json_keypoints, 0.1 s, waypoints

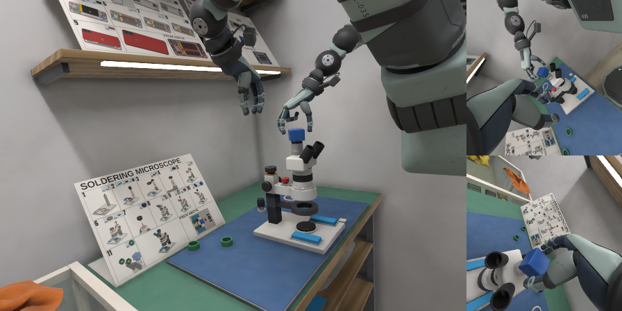R 407 -23 340, 2 0 -100, 84 54 2, 62, tips 12 2 105, 20 76 106, 5 77 106, -8 34 55. L 396 200 414, 0 -1 -100, -8 100 -1, 30, tips 12 -18 105, 20 -60 105, 5 -61 105, -9 -34 55. Base. Camera 41 677 420, 65 -74 -18, -76 -65 -11
{"right": {"points": [404.6, -23.1, 460.0, 372.3, -44.8, 339.4, 441.0, -0.3, 340.7], "thumb": [12.3, 2.0, 104.6], "index": [19.9, 76.3, 105.7], "middle": [5.1, 76.6, 105.7], "ring": [-8.2, 33.6, 55.1]}, "left": {"points": [396.1, 200.5, 534.2, 393.8, 224.6, 414.1, 397.9, 174.9, 414.4], "thumb": [12.1, -18.0, 104.7], "index": [20.1, -60.2, 105.1], "middle": [5.1, -60.8, 105.2], "ring": [-8.5, -34.2, 55.1]}, "base": [0.0, 0.0, 0.000]}

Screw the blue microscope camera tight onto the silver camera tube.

{"right": {"points": [405.0, -24.4, 459.1, 373.1, -45.8, 338.5, 440.7, -2.3, 339.8], "thumb": [12.4, 3.6, 104.6], "index": [19.8, 76.2, 105.5], "middle": [5.1, 75.0, 105.7], "ring": [-8.2, 33.6, 55.2]}, "left": {"points": [396.2, 200.0, 534.3, 393.9, 224.7, 414.1, 398.0, 174.1, 414.4], "thumb": [12.3, -18.0, 104.7], "index": [20.2, -60.0, 105.0], "middle": [4.6, -60.6, 105.2], "ring": [-8.5, -34.2, 55.2]}, "base": [-0.3, 0.2, 0.000]}
